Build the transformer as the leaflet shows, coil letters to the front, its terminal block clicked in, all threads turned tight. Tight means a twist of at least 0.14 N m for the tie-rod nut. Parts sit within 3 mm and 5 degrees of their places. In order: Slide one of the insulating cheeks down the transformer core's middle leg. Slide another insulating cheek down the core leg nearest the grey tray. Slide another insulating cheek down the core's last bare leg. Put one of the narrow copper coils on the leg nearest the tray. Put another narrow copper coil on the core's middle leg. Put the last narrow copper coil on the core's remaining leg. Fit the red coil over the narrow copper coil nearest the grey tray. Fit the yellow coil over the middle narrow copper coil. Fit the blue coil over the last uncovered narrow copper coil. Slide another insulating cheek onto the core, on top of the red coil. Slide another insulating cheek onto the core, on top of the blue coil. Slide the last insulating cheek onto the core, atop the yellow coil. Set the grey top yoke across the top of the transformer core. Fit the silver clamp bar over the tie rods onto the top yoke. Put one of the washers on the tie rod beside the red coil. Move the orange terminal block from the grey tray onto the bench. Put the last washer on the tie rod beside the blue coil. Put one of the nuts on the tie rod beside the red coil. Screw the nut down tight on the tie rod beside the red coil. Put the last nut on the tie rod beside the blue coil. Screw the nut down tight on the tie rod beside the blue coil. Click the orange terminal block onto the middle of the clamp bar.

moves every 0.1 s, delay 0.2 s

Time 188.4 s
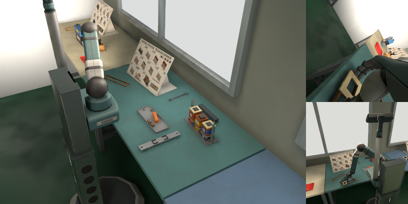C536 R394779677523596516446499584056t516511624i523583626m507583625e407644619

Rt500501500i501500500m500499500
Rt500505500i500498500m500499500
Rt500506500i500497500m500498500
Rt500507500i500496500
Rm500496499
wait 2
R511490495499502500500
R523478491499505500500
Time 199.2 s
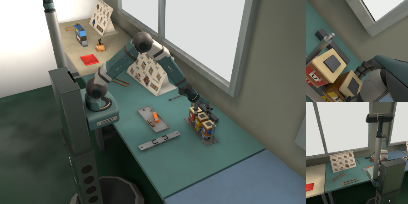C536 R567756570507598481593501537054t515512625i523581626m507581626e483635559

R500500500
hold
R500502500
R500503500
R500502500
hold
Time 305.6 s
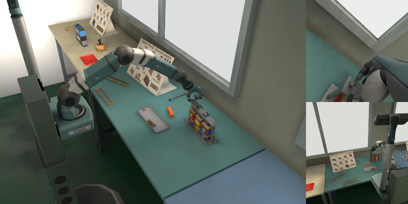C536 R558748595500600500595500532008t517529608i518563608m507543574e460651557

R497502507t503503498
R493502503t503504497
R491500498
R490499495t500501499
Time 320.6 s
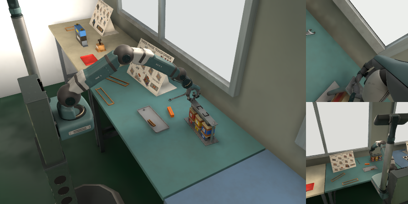C536 R556748596501599490589503546002t515534607i519557608m506545563e459651559

R500502498503505502500
R500501498503505501500
R500502498503505501500
R500502498503505501500
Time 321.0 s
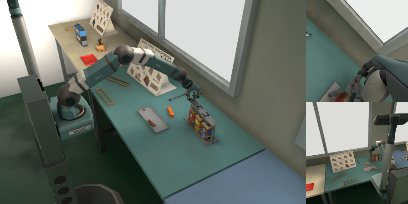C536 R556748597499600494592503540002t514534608i519557608m506545563e459651558

R500502498502504501500t509522484
hold
hold
Rt507518488i502484490
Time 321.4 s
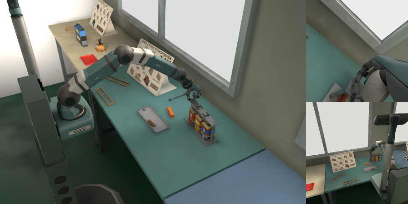C536 R556748597498600497593503536002t514534608i519557608m506545563e459651558

Rt502506497i500494498
Rt500499500i500501500
R500502498t500496500i500503500
Rt500494500i500506500
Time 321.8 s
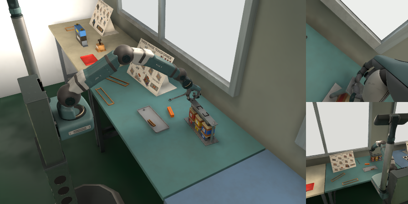C536 R556748597498600497593503536002t514534608i519557608m506545563e459651558

Rt502493501i499507500m500499505
Rt502498499i498505500m500498507
Rt503501499i499502500m500498508
Ri499500500m500500506
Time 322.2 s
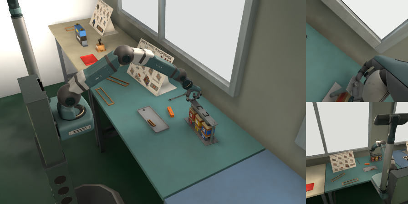C536 R556748596497600497593503535011t515527608i519564608m506544565e459651558

Rm500501504
Rm500501503
hold
hold
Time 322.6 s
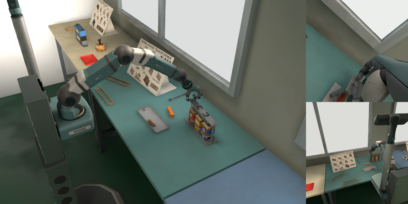C536 R556748596497600497593503535010t517529607i518565608m506543573e459651558

R501500497
R502500494500501500500
hold
hold
hold
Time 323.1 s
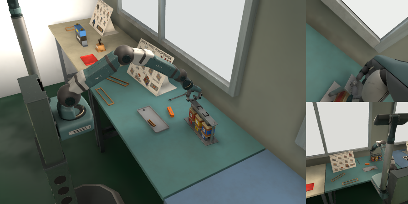C536 R557748595497600497594503535010t517529607i517565608m506543574e460651558

hold
R500500499
hold
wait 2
R499499504495491498500
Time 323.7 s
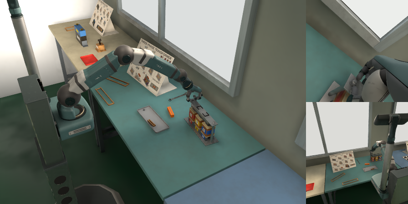C536 R557748594497600497594503535010t517529607i517565608m506543574e460651557

R498499506490483496500
R498499505488480494500
R498500503488480493500
R499500502489482492500
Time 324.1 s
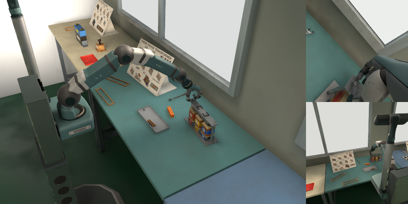C536 R556748596505599485585504552010t517529607i517565608m506543574e459651559

R499500502491485492500t500505500i501495500
R499500501495491495500
Ri500495500
Ri500495500
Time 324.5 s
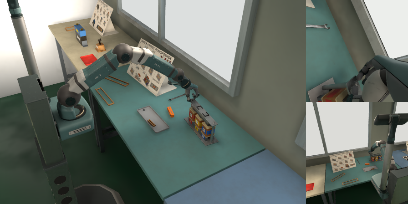C536 R557748596519595476572503569005t517532607i518561608m506543574e458650559

Rt500501500i500495500
Rt500496500i500497500
Rt501505496i502493495m500500499
Rt502514492i503486490m500500497
Rt503521488i505481486
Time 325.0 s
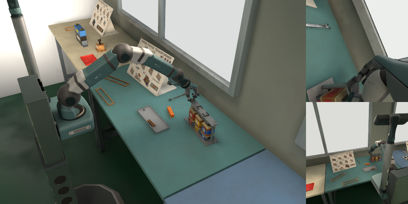C536 R557748596519595476572503569003t517532607i518558609m506543574e458650559

Rt502520488i504481486m500500497
Rt502521487i504479485m500500497
Rt503520488i505480486m500500497
Rt502516491i504483489m500500497
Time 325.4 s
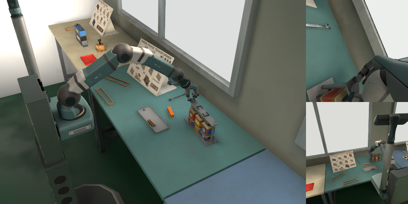C536 R557748596519595476572503569001t517534606i518558608m506543571e458650559

Rt503519488i505480486m500500497
R500500500503505503500t503521486i505478484m500500497
R500500499505509505500m500500497
R500500499505508504500m500500497
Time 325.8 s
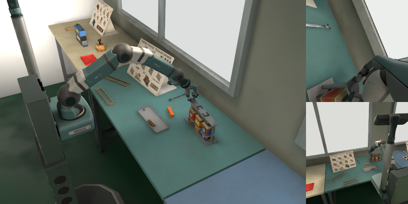C536 R557748596517596477574503567001t517534606i518558609m506544566e458650559

R500501499504506503500m500501498
R500501499503505502500
R500501499503505502500
R500501499503505502500
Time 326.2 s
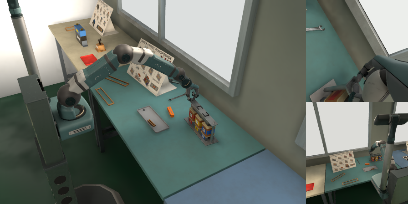C536 R556748596510598481580504560001t516534607i519558609m506544563e458651559

R500501499503505502500
R500501499503505502500
R500501499503505502500
R500501499503505502500
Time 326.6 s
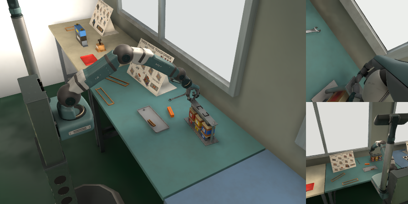C536 R556748596505599485584503554001t516534607i519558609m506544563e459651559

R500501499503505502500
R500501498503505502500
R500501498503505501500
R500501498503505501500
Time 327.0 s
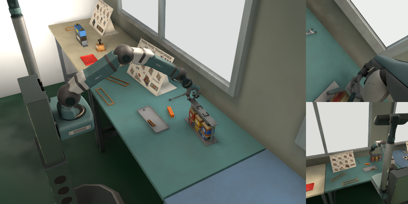C536 R556748596502599489588504548002t515534607i519558609m506544563e459651559

R500501498503505502500
R500501498503505502500t507522484m500501499
R500501498503506501500
R500501498503506501500
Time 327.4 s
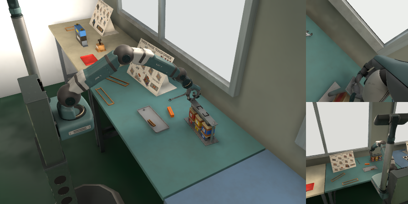C536 R556748596499600492590504542002t514534607i519558609m506544563e459651559

R500501498503505501500
R500502498502503501500
hold
hold
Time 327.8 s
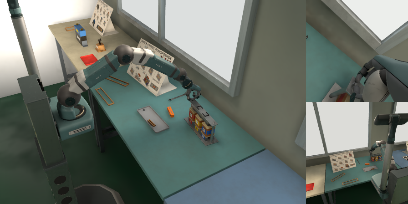C536 R556748596498600497593503536002t514534607i519558609m506545562e459651558

Rt506518489i503483489
Rt502506497i501494497
Rt500499500i500501500
Rt500496500i500503500
Rt500494501i499506500
R500500499t502493500i499508499m500499505
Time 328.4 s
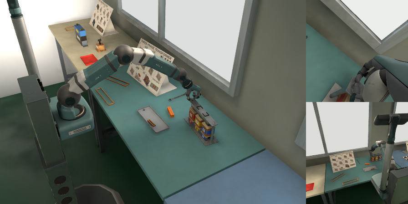C536 R556748596497600497593504536004t514533607i519559609m506545562e459651558

Rt503498499i499505499m500499506
Ri500502499m500500506
Ri500499500m500500506
Rt501501500m500500505
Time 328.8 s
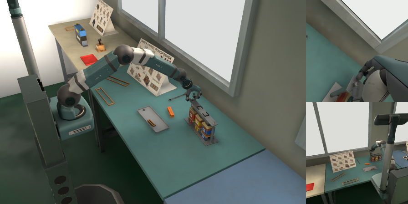C536 R556748596497600497593504536012t516528607i518566608m506544567e459651558

Rm500499505
hold
hold
R501500497500501500500
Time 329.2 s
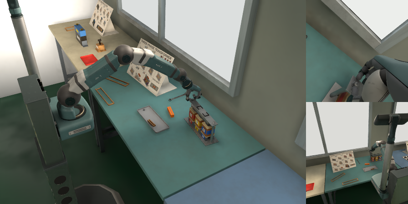C536 R556748596497600497593504536010t517529606i518565608m506544574e459651558

R502500494
R502500495
hold
hold
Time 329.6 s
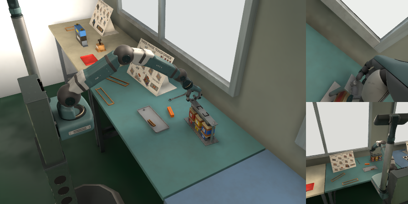C536 R557748595497600497594504535010t517529607i518565608m506544574e459651558

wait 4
R499500503496492498500
R498500506491484496500
R498500505489482495500
R499500503490482494500
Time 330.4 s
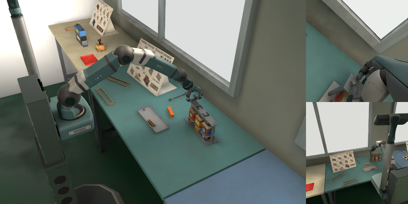C536 R557748595499600494592503539010t517529607i518565608m506544574e459651558

R499500502491484493500
R499500501492486493500t500505500i500495500
R499500501495491496500
Ri500495500
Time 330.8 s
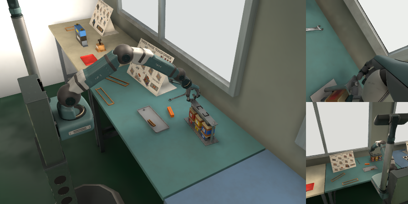C536 R557748596513597479578503563010t517529607i518564608m506544574e458650559

Ri500495500
Rt500502500i500495500
Rt500498499i500499499
Rt501506496i502493495m500500498
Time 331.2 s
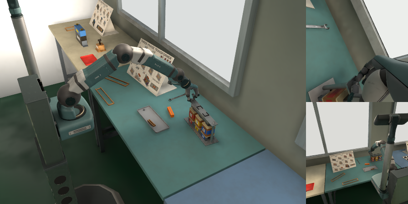C536 R557748596516596477574504567002t517534607i518558609m506544574e458650559

R500500499t502514491i503486490m500500497
Rt503520488i504481486m500500497
Rm500500497
Rt502520488i504479486m500500497
Rm500500497
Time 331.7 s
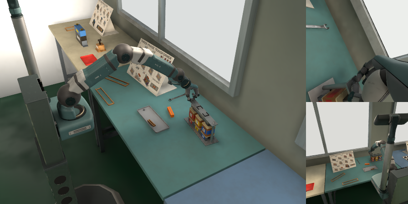C536 R557748596516596477574504567001t518534606i519558608m506544572e458650559

Ri504478485m500500497
R500500499501501500500t503520487m500500497
R500500499503505502500
R500501499505509505500m500500497
